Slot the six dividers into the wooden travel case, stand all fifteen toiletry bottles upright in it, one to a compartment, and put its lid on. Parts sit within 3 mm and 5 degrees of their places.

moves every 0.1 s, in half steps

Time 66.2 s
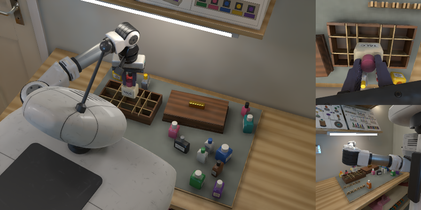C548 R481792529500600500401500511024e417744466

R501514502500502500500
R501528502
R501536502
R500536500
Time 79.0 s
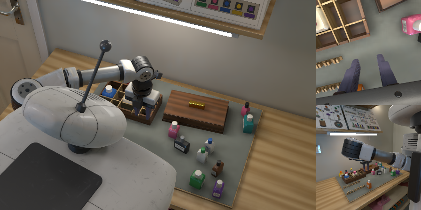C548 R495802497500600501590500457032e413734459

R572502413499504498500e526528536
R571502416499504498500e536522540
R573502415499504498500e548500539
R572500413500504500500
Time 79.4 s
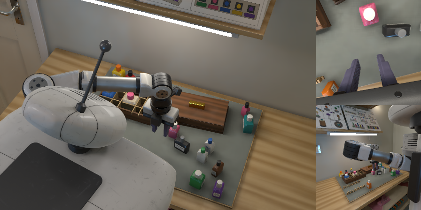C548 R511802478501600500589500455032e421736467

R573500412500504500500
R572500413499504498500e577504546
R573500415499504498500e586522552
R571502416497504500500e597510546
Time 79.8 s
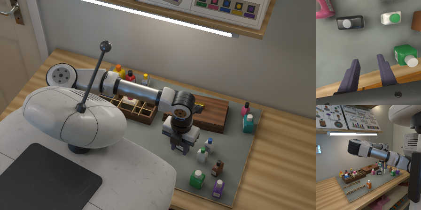C548 R527802459501600500588500452032e438735477

R564504422
R554506432500502500500
R540508451
R525512470499502498500
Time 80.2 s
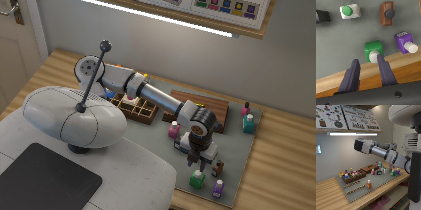C548 R539804445500600500587500451032e457733482

R512510486
hold
hold
hold
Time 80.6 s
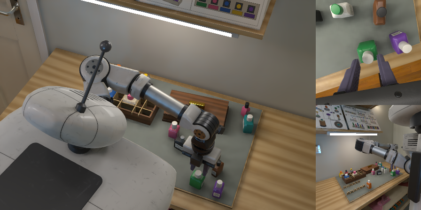C548 R540805443501600499587499450032e460733483

R498516501
R497530500
R499530498
R500520500500502500500
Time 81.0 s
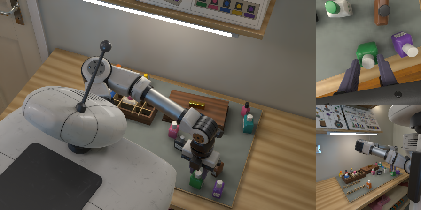C548 R540810443501600499587499450032e460735483

R500510500
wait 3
R500500500500500500468
hold
hold
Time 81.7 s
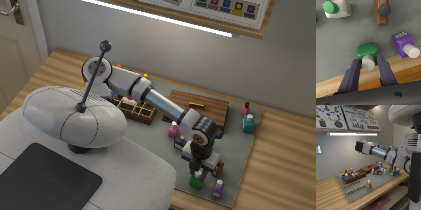C548 R540811443501600499586499449032e460735484

hold
hold
hold
R500492503
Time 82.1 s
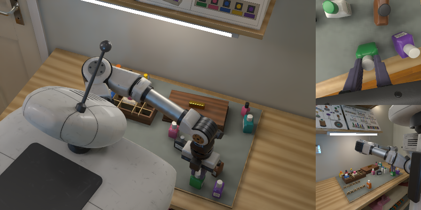C548 R540811443501600499586499449021e460735484

R496480508500502500500
R489464524500512500500
R476452547500524500500
R465446566501534502500
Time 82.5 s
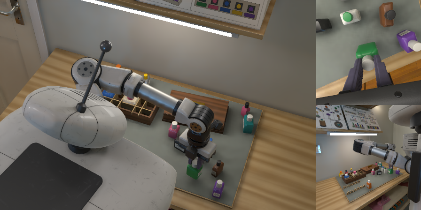C548 R536802450501600499579499439021e453734482

R460446575501538502500e432516485
R460448579498540501500
R460450582500542500500
R457460585501544502500
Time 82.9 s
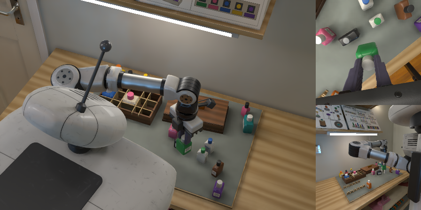C548 R527791468501600499557499418021e439738478

R455476589501546502500
R455490591500546500500
R453494593500548500500
R453494593503548500500e468502482
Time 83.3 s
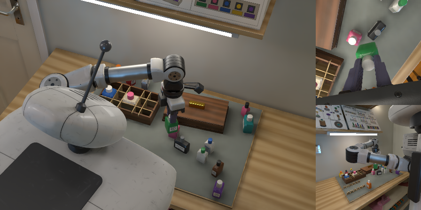C548 R517789487501600499525498403021e429745475

R453494593503548500500e472490481
R454492594501548502500e481500489
R454494594500548500500e486490488
R456494590500546500500e490488490
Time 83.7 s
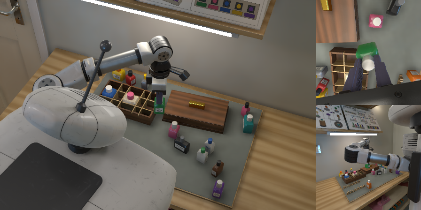C548 R507787508501600499489499401021e425744472

R459492583502544499500
R466500570502538499500
R474512551501528502500
R485518532501516502500
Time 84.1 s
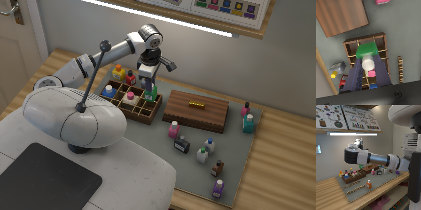C548 R500788521501600499465499406021e425745473

R494518515
R498516504500502500500
R500512500
R502508499
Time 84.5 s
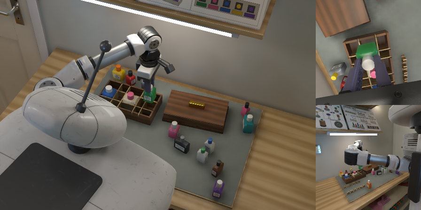C548 R499791522501600499464499407021e425747473

hold
hold
hold
R499514498500502500500
R499528498
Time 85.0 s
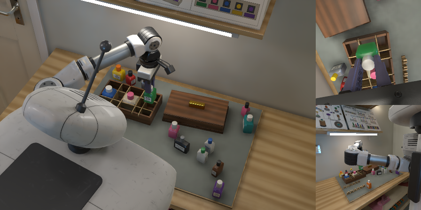C548 R499793522501600499463499407021e425748473

R499534498500502500500
R500536500
R500538500
R500540500
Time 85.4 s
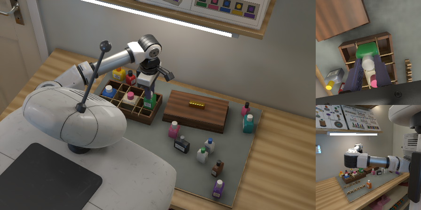C548 R499801522500600499462499407021e424752473

R500540500
R500538500
R498528501
R500518500
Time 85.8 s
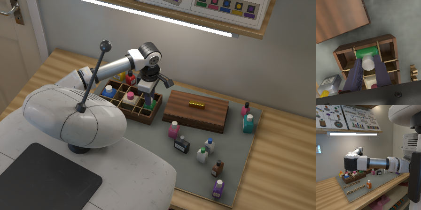C548 R499809522501600499462499407021e423756473

R500508500
hold
hold
R500500500500500500515
R500500500500500500509
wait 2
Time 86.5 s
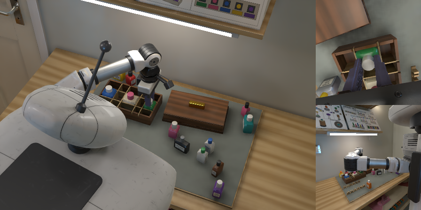C548 R499810522501600499462499407021e423756473

hold
hold
R500492500
R500478500
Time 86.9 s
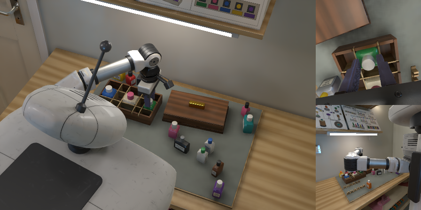C548 R499809522501600499462499407030e423756473

R509466498
R523464494500498500500
R548474490500494500500
R577488485500492500500
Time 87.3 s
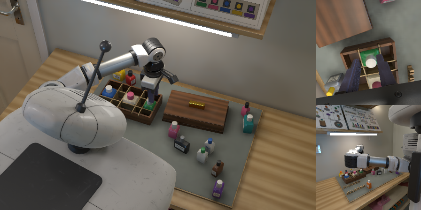C548 R505802521501600499464499407030e427752475

R596498480500492500500
R604502480500492500500
R605500479500492500500
R605500479502490499500
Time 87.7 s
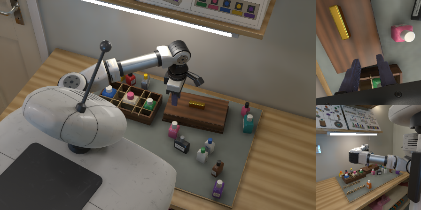C548 R523802517500600499469499405030e443751483

R605500479502490499500
R605500479500490500500
R605500479500490500500
R605502479502492499500
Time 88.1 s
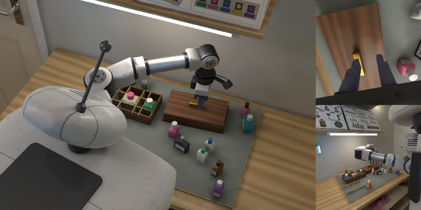C548 R546802513500600499477499403030e463749488

R605500479502492499500
R605500479500490500500
R604500480500490500500
R602500478502492499500
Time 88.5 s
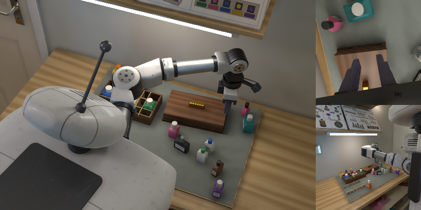C548 R569802509500600499484499401030e485749488

R591502480502492499500
R574508485502494499500
R554510491500496500500
R533512494
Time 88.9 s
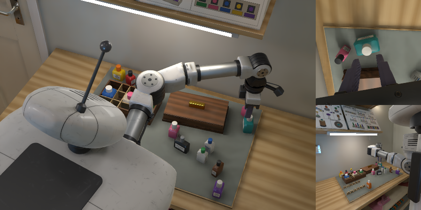C548 R589803505500600499489499401030e501750484

R518510496502498499500
hold
hold
hold
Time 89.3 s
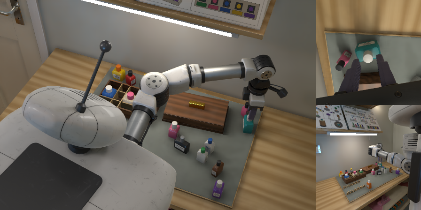C548 R591805504500600500490500400030e503751484

R500510500
R498520501499502498500
R498526501
R501526502
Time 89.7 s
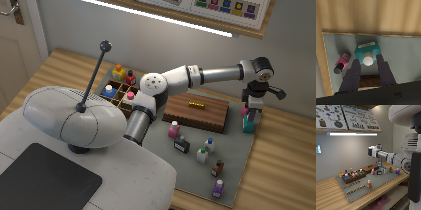C548 R591808505501600499489499401030e502753484

R500522500
R500514500
hold
hold
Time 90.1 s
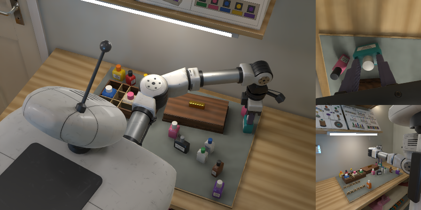C548 R591812505501600499489499401030e502754484

R500500500
hold
R500500500500500500470
hold
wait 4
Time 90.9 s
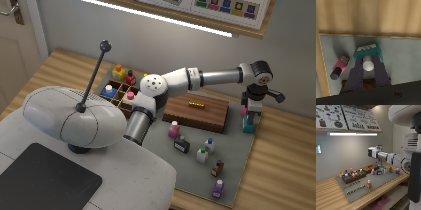C548 R591812505501600499489499401019e502754484

R500498500
R496484501500498500500
R487464505500494500500
R464442513500488500500
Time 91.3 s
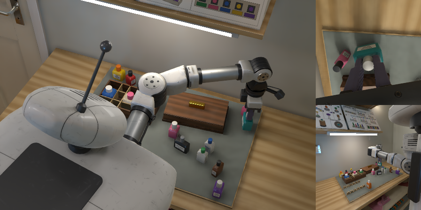C548 R589806505501600499492500400019e501752484

R439428520500480500500e449472512
R421434526500472500500e429472513
R409450530498468501500
R402462534498466501500
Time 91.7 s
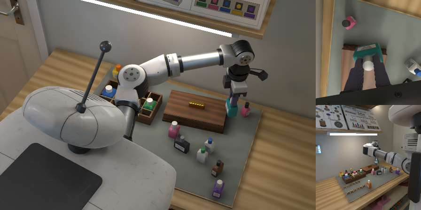C548 R571794511501600499514499401019e487746487

R398468535498464501500
R395478534500464500500
R393488535500462500500
R394494537498462501500
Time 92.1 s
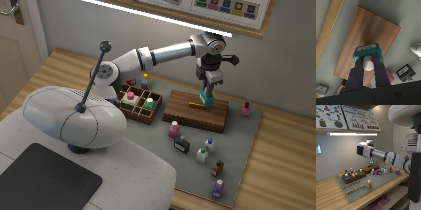C548 R548789519501600500541499409019e466743486

R394494537498462501500
R393494535500462500500
R393494535500462500500
R393496535500464500500
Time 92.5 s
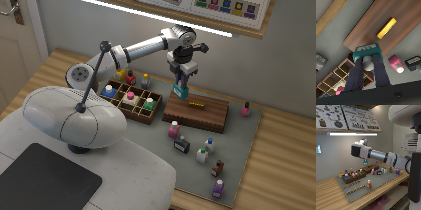C548 R528788525501600500562499422019e448741483

R393496535498464501500
R392494537498462501500
R394494537501462502500
R398496535501464502500
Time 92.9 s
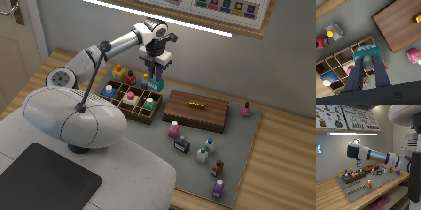C548 R502787534501600500584499445019e434741477

R402496534500466500500
R418502529500472500500
R442512520500478500500
R467518510500488500500
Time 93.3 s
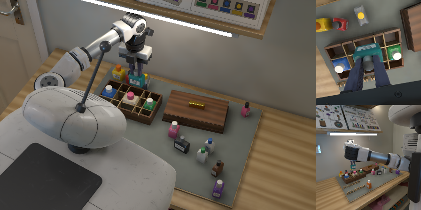C548 R486789539502600500593499463019e426741472

R487520505
R496516501
R500512500
hold
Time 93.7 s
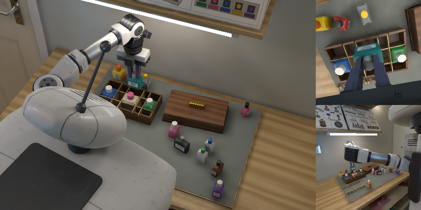C548 R485792539501600500593499463019e425743472

hold
hold
R500514500501498502500
R500528500
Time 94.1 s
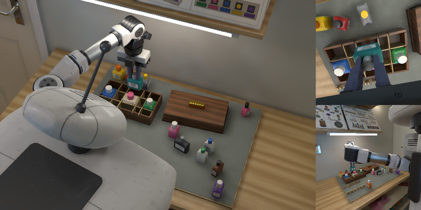C548 R485794539501600500593500464019e425743472

R500536500
R498536501
R500538500
R500538500
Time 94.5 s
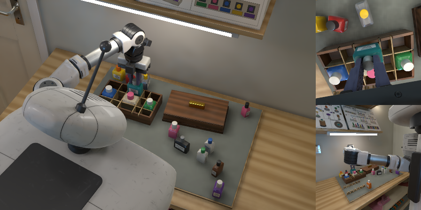C548 R485802539501600500593499464019e424747472

R500540500
R500540500
R500530500e497522502
R500518500
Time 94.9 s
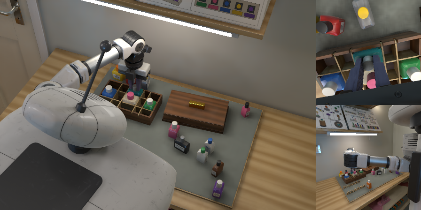C548 R485809539501600500593500464019e423751473

hold
hold
R500502500500500500515
R500502500500500500511
hold
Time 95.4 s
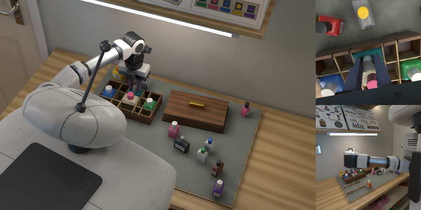C548 R485810539501600500593499464030e423752473

hold
R500496500
R500482500
R498470501
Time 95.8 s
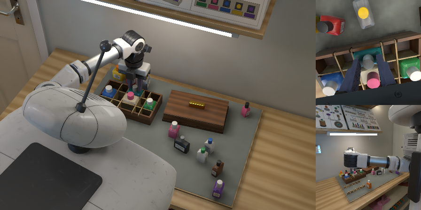C548 R485808539501600501593500464030e423751473

R491462512502504499500
R484464528503510498500
R468478553509520495500
R455492576512528493500
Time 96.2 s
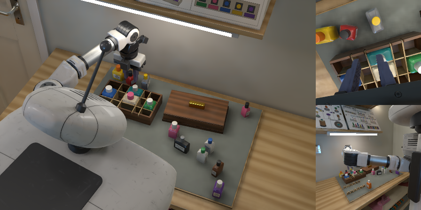C548 R480802548504600505589499454030e424749473

R448500586514532492500
R449502588515532490500
R456506577514528492500
R466510560509522493500
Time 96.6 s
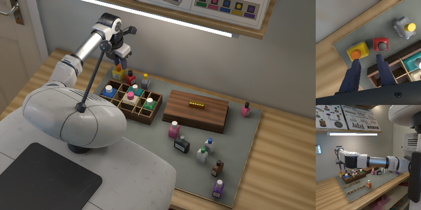C548 R469803565512598512576499435030e426753475

R478512540508514494500
R489512521506508498500
R495508509
hold
